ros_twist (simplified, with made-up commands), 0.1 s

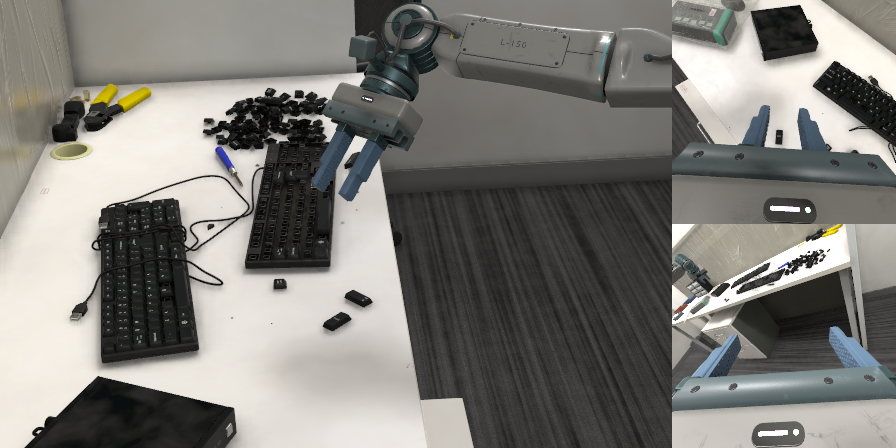R 548 -342 953, 43 85 -30, 76 -52 -39, 110. L 537 737 945, 9 73 -68, 99 -13 0, 34. Camera -179 1708 1519, 53 -71 -46, -82 -58 -4

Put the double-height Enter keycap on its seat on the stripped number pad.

right_twist: {linear: {x: 0.000, y: 0.000, z: 0.000}, angular: {x: 0.00, y: 0.00, z: 0.00}}
right_gripper: {position: 0.110}
left_twist: {linear: {x: 0.001, y: 0.004, z: -0.059}, angular: {x: 0.00, y: 0.00, z: 0.00}}
left_gripper: {position: 0.034}
